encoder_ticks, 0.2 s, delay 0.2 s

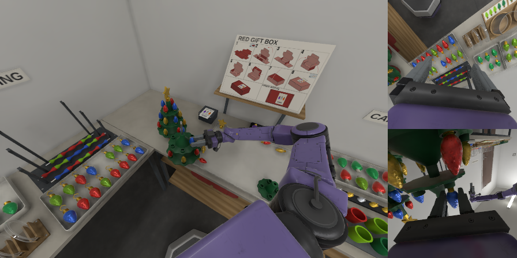R joints 82 71 61 92 39 -70 -113, 499 -231 172, 26 97 -2, -97 26 1, 28. L joints 168 44 16 89 -10 -110 34, 475 401 424, 0 0 -100, 21 98 0, 94. Torso joints 752. Base. Head -28 46. Camera 121 -38 709, 61 -33 -72, -47 -88 0
2979,2852,2745,3092,2489,1256,763,28,3957,2550,2233,3055,1939,796,2436,94,752,0,0,2048,1731,2571

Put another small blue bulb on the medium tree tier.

3005,2868,2742,3114,2462,1272,792,23,3956,2550,2233,3055,1939,796,2436,94,752,0,0,2048,1731,2570
